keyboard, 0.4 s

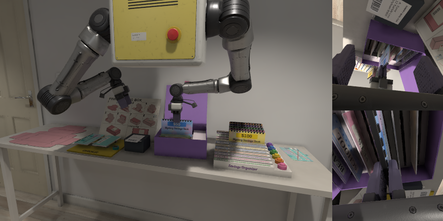R 62 274 1074, 0 100 0, -19 0 -98, 8. L -222 180 1065, 39 92 -1, 3 0 100, 94. Base. Camera 1253, 0 20 98, 100 0 0

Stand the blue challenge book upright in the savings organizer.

R> d82 r28 s23 e1 x8
